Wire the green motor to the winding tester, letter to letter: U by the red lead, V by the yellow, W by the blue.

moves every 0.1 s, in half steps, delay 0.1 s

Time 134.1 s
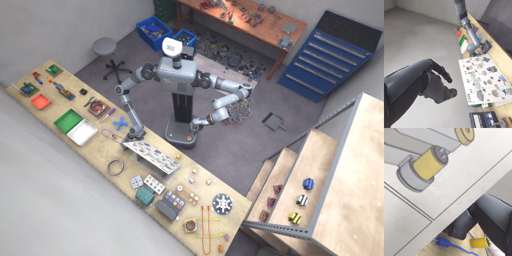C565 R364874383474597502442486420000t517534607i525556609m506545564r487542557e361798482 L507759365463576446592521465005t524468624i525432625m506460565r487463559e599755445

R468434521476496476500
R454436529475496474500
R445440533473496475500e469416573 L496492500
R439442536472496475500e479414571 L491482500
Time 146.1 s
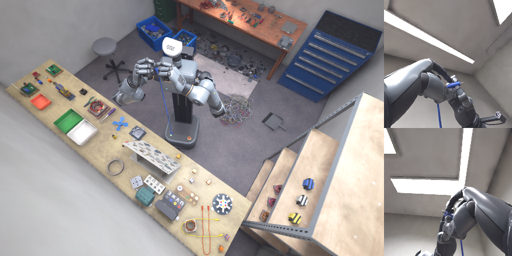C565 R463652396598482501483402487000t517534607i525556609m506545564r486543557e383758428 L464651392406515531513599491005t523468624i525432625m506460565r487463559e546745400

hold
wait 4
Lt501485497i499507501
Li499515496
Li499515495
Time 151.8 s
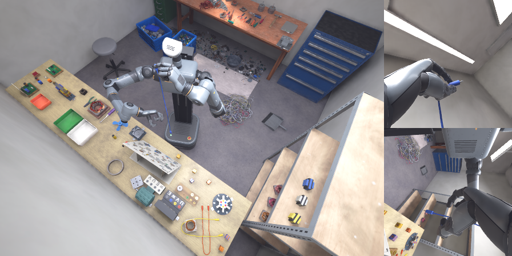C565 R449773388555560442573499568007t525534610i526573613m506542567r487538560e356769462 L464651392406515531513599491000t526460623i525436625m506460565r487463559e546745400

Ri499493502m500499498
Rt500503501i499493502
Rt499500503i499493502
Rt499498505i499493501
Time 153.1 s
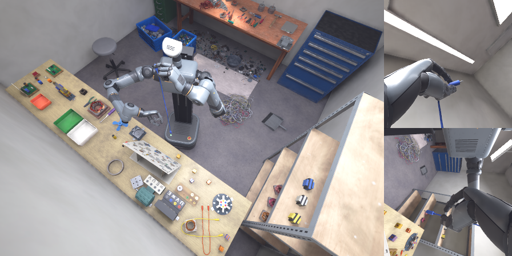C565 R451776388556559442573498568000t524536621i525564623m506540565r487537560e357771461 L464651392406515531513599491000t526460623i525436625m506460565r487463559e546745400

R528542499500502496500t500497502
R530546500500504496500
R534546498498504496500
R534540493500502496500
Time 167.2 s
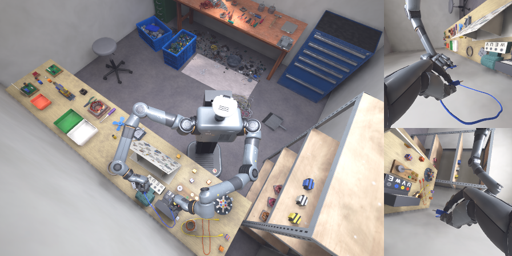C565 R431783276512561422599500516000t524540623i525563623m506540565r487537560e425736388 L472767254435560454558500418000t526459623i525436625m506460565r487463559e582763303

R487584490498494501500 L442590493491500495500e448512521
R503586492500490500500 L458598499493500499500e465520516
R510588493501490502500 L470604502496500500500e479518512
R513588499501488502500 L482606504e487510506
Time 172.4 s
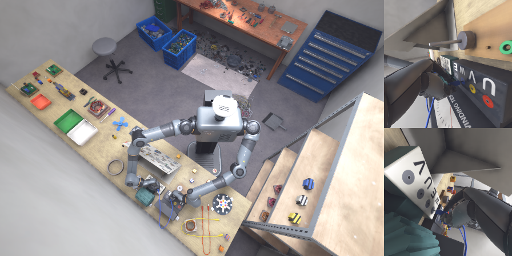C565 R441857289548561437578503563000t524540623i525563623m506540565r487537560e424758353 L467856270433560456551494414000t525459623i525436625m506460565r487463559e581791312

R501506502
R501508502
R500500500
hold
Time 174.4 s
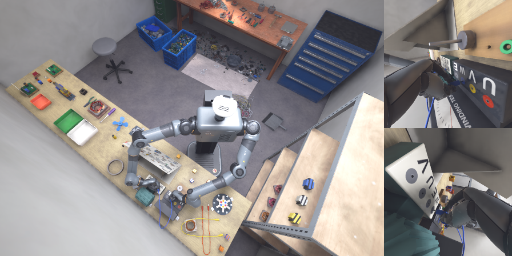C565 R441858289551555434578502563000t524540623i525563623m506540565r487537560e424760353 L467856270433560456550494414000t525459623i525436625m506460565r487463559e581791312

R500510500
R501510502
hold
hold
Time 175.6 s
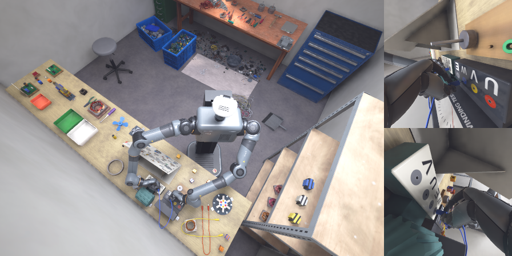C565 R441859290551555434578502563000t524540623i525563623m506540565r487537560e424761353 L467855270431559457551496414000t525459623i525436625m506460565r487463559e581792312

L500508500501500502500e496498502
L500510500e494496501
L500508500e494496501
L500508500
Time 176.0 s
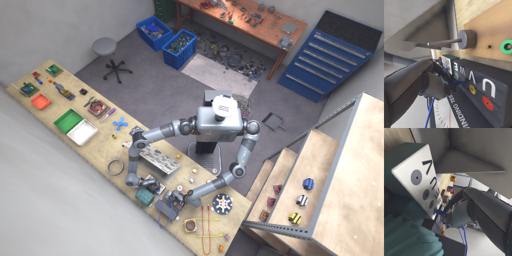C565 R441859290551555434578502563000t524540623i525563623m506540565r487537560e424761353 L467856271431558457551496414000t525459623i525436625m506460565r487463559e580791313

L502510499
L500510500
hold
L500502500
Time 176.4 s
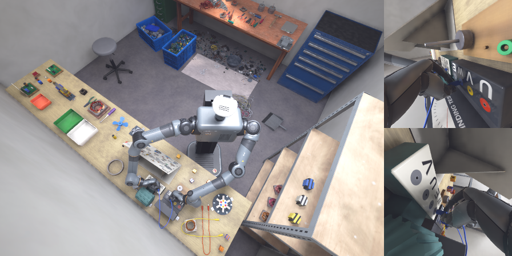C565 R441859290551555434578502563000t524540623i525563623m506540565r487537560e424761353 L467858271431558457551496414000t525459623i525436625m506460565r487463559e579792313

hold
hold
R499508498
R499514498
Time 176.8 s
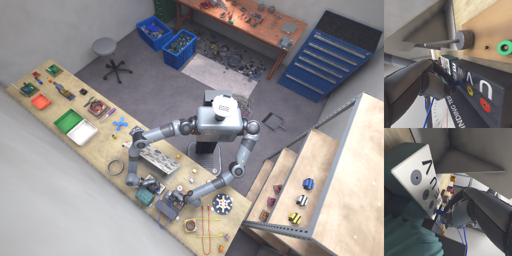C565 R441859290551555434578502563000t524540623i525563623m506540565r487537560e424762352 L467858271431558457551496414000t525459623i525436625m506460565r487463559e579792313

R500518500
R500520500
R500516500
hold
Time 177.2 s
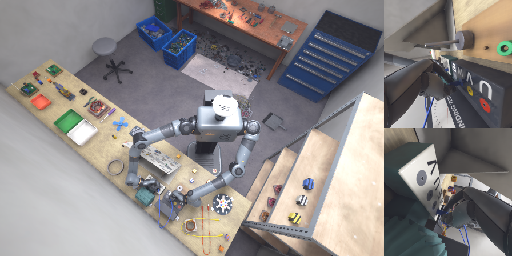C565 R441861290552555434578502563000t522540623i525562623m506540565r487537560e424763352 L467858271431558457551496414000t525459623i525436625m506460565r487463559e579792313

hold
R500516500 L497508497
R500518500 L499516498
L499522498
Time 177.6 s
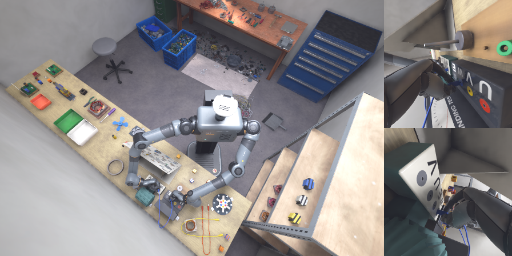C565 R441861290552555434578502563000t522539624i525562623m506540565r487537560e424764351 L467858271431558457551496414000t524459623i525436625m506460565r487463559e578792314

L498524496
R499506498
R499496498
R499496498 L499514498
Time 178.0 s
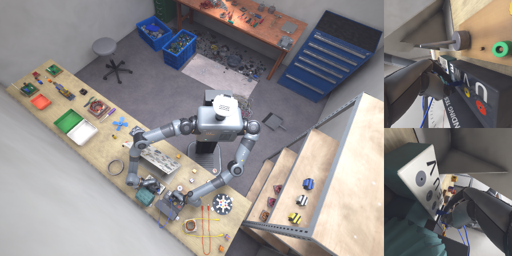C565 R441860290551555434578502563000t523539624i525562623m506540565r487537560e424763352 L467860271431558457551497414000t523459623i525436625m506460565r487463559e577793315

hold
hold
L499516498
L499518498
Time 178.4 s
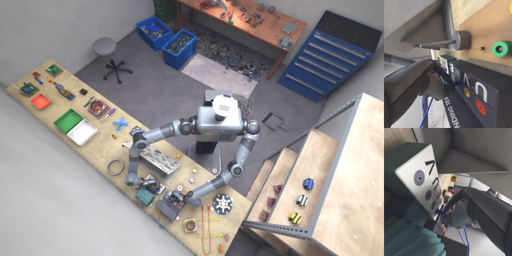C565 R441860290551556434578503563000t524539624i525562623m506540565r487537560e424763352 L467860271431558457551497414000t523460623i525436625m506460565r487463559e577793315

hold
R499500498
L501506497
L504496498
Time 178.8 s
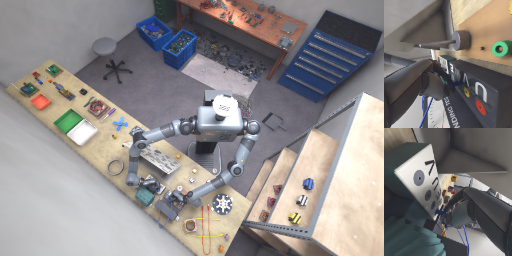C565 R441860290551555434578503563000t524539624i525562623m506540565r487537560e424763352 L467860271431558457551497414000t524460623i525436625m506460565r487463559e577793315

L502496499
L502496499
hold
hold
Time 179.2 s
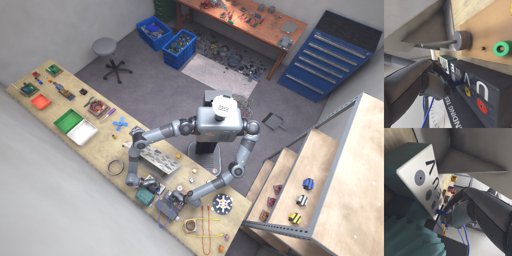C565 R441860290551555435578502563000t524539623i525562623m506540565r487537560e424762352 L467859271431558457551496414000t526459623i525436625m506460565r487463559e579793314

hold
hold
hold
L502496499
hold
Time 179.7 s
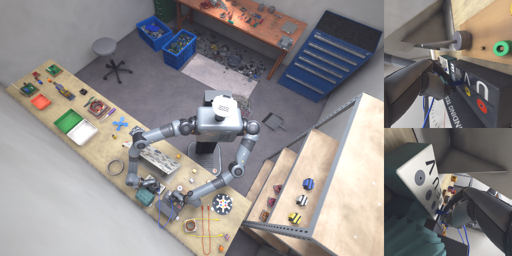C565 R441860289551555435578502563000t524540623i525562623m506540565r487537560e424762352 L467859270431558457551496414000t526459623i525436625m506460565r487463559e579793314

hold
hold
hold
Rt500492500i501507499
Rt499484500 L501498502
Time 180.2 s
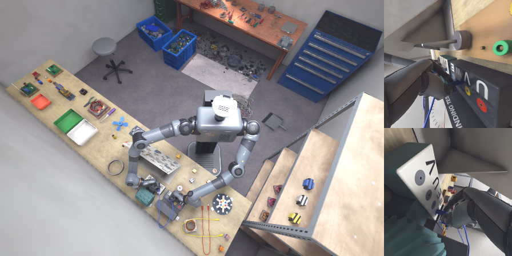C565 R441860289551555435578502563000t524539623i525563623m506540565r487537560e424762352 L467859270431558457551496414000t526459623i525436625m506460565r487463559e579793314

Rt500483500i501507499
Rt499489501i501507500
Rt500502501i500502502
Rt500507501i500497502
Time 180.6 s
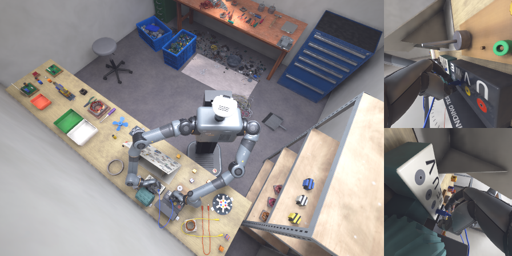C565 R441860289551555435578502563015t523524624i526572622m506540565r487537560e424762352 L467859270431558457551496414000t526459623i525436625m506460565r487463559e579793314

Rt500508500
Ri500497501
hold
hold
hold
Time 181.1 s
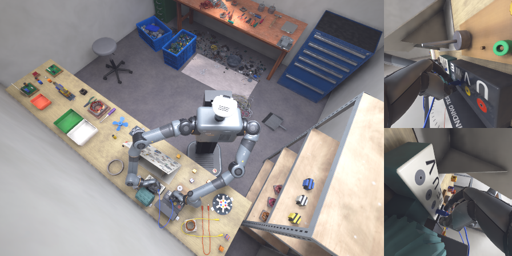C565 R441860289551555435578502563005t523532624i525568624m506540565r487537560e424762352 L467859270431558457551496414000t526459623i525436625m506460565r487463559e579793314

Lt497501499i500499499
Lt494514501i501492500
Lt492516500i501493499
Lt493518500i501491500
Lt500503500i500497500
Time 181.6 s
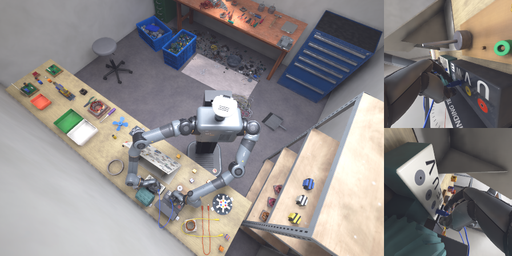C565 R441860290551555435578502563005t523532624i525568624m506540565r487537560e424762352 L467859270431558457551496414010t520471623i526429625m506460565r487463559e579793314

Lt504496501i500500501
Lt505492501i500502500
hold
hold
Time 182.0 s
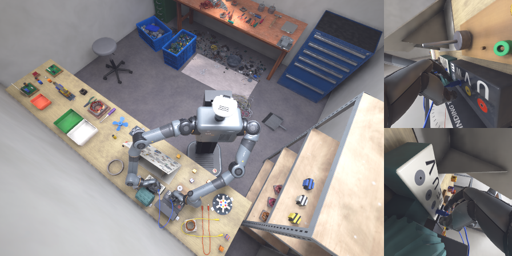C565 R441860289551555435578502563005t523532624i525568624m506540565r487537560e424762352 L467859270431558457551496414009t523470624i526428625m506460565r487463559e579793314

hold
hold
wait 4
R490484511 L513488505
R479466521 L526470510e554478469
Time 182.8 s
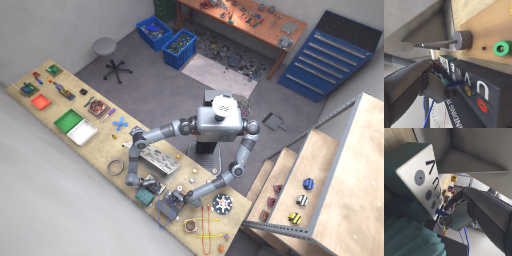C565 R440859290551555435578502563005t523532624i525568624m506540565r487537560e424761353 L468858271431558457551496414008t523468624i526428625m506460565r487463559e581792313

R472444526500504500500 L536448508
R473426527502508499500 L537428505
R478410523500512500500 L527412497
R483398516500516500500 L513400485e530434474
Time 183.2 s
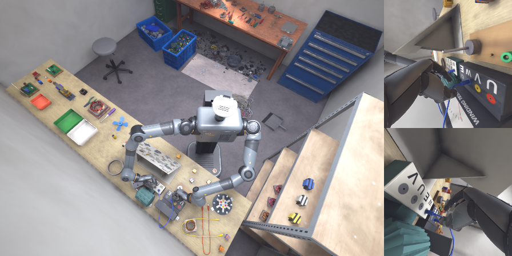C565 R434844295547556432581502558005t523532624i525568624m506540565r487537560e422750364 L475843271431558457551496414008t523468624i526428625m506460565r487463559e595782305

R487394515499516498500 L509398481
R486394513499516498500 L508396479502500499500
R486396513500518500500 L511398480e518440487
R488394512500518500500 L511396480
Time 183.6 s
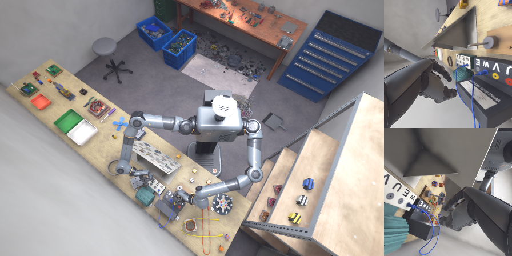C565 R430820298537556426589502546005t523532624i525568624m506540565r487537560e424738382 L477820267431559457551496414008t523468624i526428625m506460565r487463559e600768301

R490404511499514498500e519478566 L510406483
R489418509499512498500e518484555 L506418484
R492440506499510498500 L503442488
R493460503502508499500 L502460490
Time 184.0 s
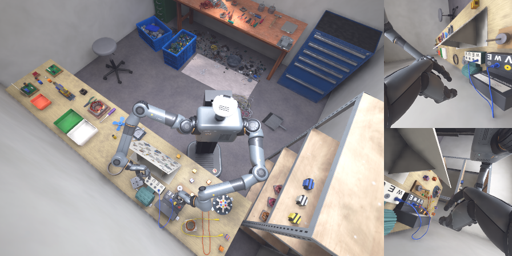C565 R428802300529556422593502537005t523532624i525568624m506540565r487537560e428733394 L479802264431559457551496414008t523468624i526428625m506460565r487463559e602760300

R496480502 L502480495
hold
hold
L500500500
R502500499t497486500i501513499m500503510r500503507 L503500501
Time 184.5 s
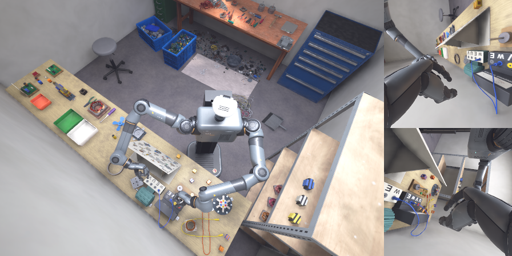C565 R427799300528556422593502535005t523532624i525568624m506540565r487537560e429732396 L479800263431559457551496414008t523468624i526428625m506460565r487463559e602759300

R512502488501502497500t495480495i502513489 L512496501
R524502476505504496500t494484487i501507485 L524492505
R535504467511510491500t496492484i500499487m500502503 L536486506e538486501
R546506460518516486500t498500488i499493494e492506482 L547482507503500501500e547484503
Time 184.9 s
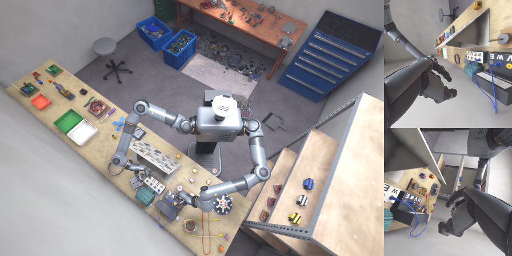C565 R430800297528557423594498533027t518517617i527577612m506543574r487540566e428732394 L483798264431559457551496414008t523468624i526428625m506460565r487463559e607757300

R556512453524520485500t499505494i499491498 L552478509506500504500
R567514448526522484500t500509498i500495499 L556476512511498506500
R575516447524522485500t500505499i500496500 L558476511514498507500
R579518447524524485500i500498500 L558478511511498506500e557502514
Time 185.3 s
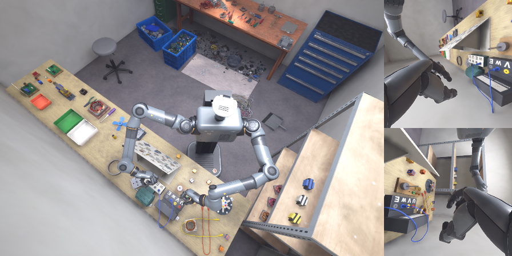C565 R443803287524568431597482517018t517522608i526569609m506544575r487540566e426734388 L494793267430559460552503415008t523468624i526428625m506460565r487463559e620757302

R584520447525524487500t500501500 L556478512511496504500e555494515
R587522446524524489500t500502500 L555478515511496504500e555494519
R592526446522526490500t500500499i500498500 L555476515508496503500e553492520
R593528448522526490500t500505499i499493498m500500498r500500498 L556478512508496503500e553492525
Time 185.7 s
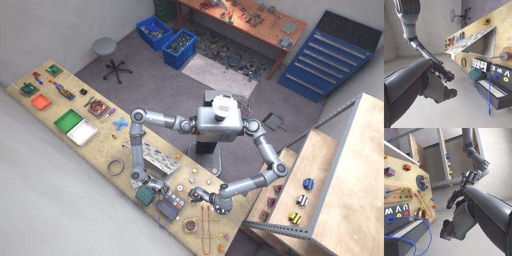C565 R462809275520578440596472495015t517524608i526567609m506544575r487540566e424738378 L507788270429559462554511417008t523468624i526428625m506460565r487463559e633755307

R594528449523526492500t500501500i500499500m500499500r500500501 L556478512507496501500
R592528450521524493500t501506499i500496498m500500498r500500499 L556478512507496501500
R592532450519526494500t500499501i500504501m500500501r500500501 L557480514506494499500
R594532449519526494500 L557478514504494500500
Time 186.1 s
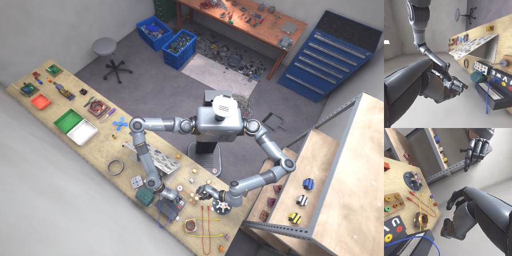C565 R482816264514586452591469471009t518528607i525563608m506544574r487540566e423743363 L520784273430560462557516419008t523468624i526428625m506460565r487463559e644754313

R592534452520528495500 L557478514504492498500e544480535
R591536455518528496500 L557480514505492498500e544476540
R594538456518530496500 L557480514504492498500e543482542
R591540455518530496500 L555482515503492497500e540498541
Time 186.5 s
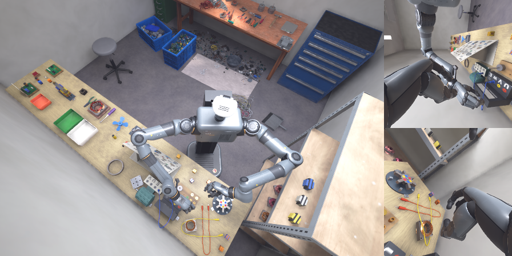C565 R502824255509593463581472449013t517525608i526567609m506544575r487540566e428751344 L532779276433562460562518424008t523468624i526428625m506460565r487463559e654750322

R590542457516530497500e543564415 L555480515503492497500
R589544458516532497500 L557482514501490497500
R584548462516534497500 L559484513500490496500
R579546467516534497500 L557482514499490494500
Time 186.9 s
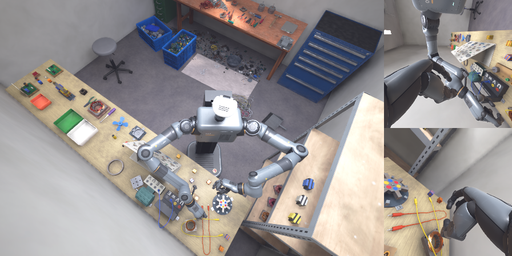C565 R522834246504597476566479427013t517525608i526567609m506544575r487540566e439764326 L545775279437564456568517429008t523468624i526428625m506460565r487463559e663747334

R575548471514534498500 L558484516499488494500
R571550473514534498500e576550449 L558486516498486495500
R564550476513534499500e577544457 L557488514497486493500
R556550479513536499500e577544466 L557488514497486493500
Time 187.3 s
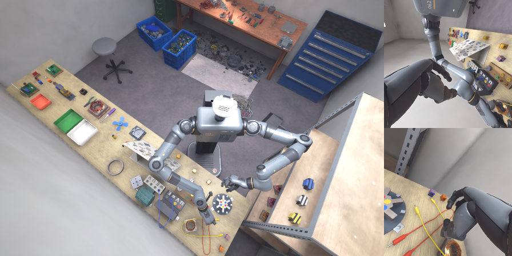C565 R538845240501599487544488411013t517525608i526567609m506544575r487540566e456775315 L558772282445566449575513435008t523468624i526428625m506460565r487463559e669741348

R550552484512536497500e575544473 L557490514496484491500
R545550489510534498500 L554492513494482492500
R536550493508532499500 L547494512494484492500
R527546497506526499500 L537498510494488492500
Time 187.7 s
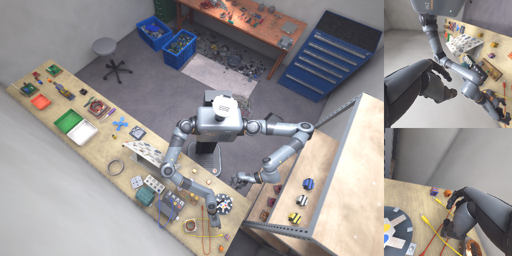C565 R549856238500600496519496402013t517525608i526567609m506544575r487540566e472784310 L571770285456567440584506445008t523468624i526428625m506460565r487463559e671735364

R520540500502516499500 L527498506496492495500
R515532500500508500500 L519498503498494496500
R507520501 L509500500
hold
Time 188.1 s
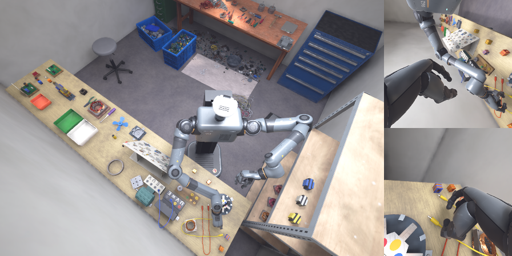C565 R553864238500600499508499400013t517525608i526567609m506544575r487540566e478789311 L577770286463567436587501450008t523468624i526428625m506460565r487463559e671732370

R500500500 L500500500
hold
R500500500500502500500t500503500i500497500
R500504500502506499500t501505498i500496498m500500499r500500499
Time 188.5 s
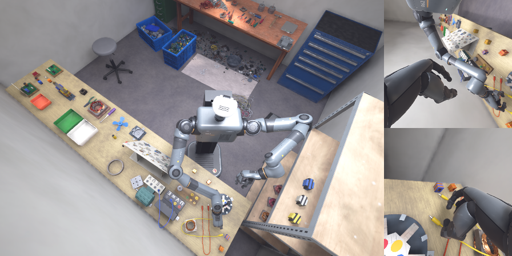C565 R553865238500600498508498400013t517526608i526567609m506544575r487540566e478789311 L577770286463567436587501450008t523468624i526428625m506460565r487463559e671732370

R502508499502512499500t500502500i500498500m500500501r500500501
R503510501503520501500t500505498i499495498m500500499r500500499
R503514501504528500500t501510496i499490496m500500497r500500497
R504518500504532500500t500499500i500499500m500500499r500499500e537510499
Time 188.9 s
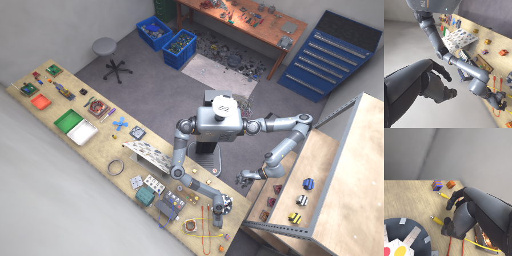C565 R554867238501600501493501400003t518532606i525560607m506544574r487541565e483792311 L577770286463567436587501450008t523468624i526428625m506460565r487463559e671732370

R505518502505532502500i500504502m500500501r500500501
R504518500507534501500t499494503
R504518500506534499500
R503516501504530500500
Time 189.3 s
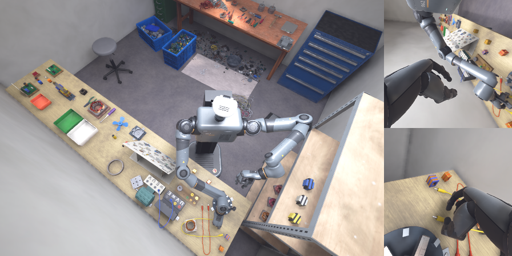C565 R555871238501600506468506405008t517529607i525564609m506544575r487540566e492794312 L577770286463567436587501450008t523468624i526428625m506460565r487463559e671732370

R503514501503524501500
R503510501503518501500
R501508502503514501500
hold
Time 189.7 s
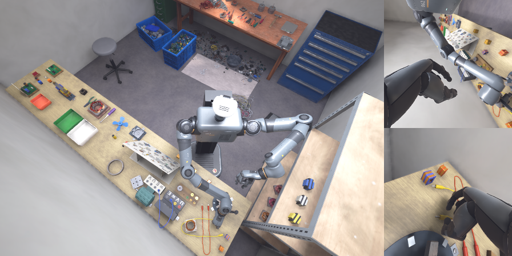C565 R555874238501600508454507412008t517529608i525564609m506544575r487540566e499796313 L577770286463567436587501450008t523468624i526428625m506460565r487463559e671732370

hold
hold
R500504500
R502508499
R502514499
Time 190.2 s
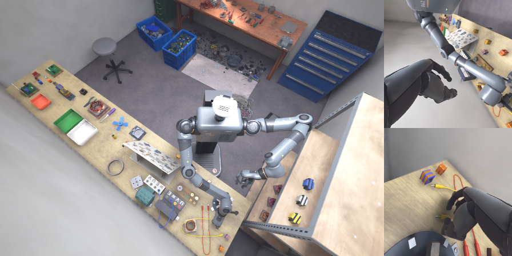C565 R555874238501600508453507412009t517529608i525564609m506544575r487540566e500796313 L577770286463567436587501450008t523468624i526428625m506460565r487463559e671732370

R500516500
R500518500
R500516500
R503512501
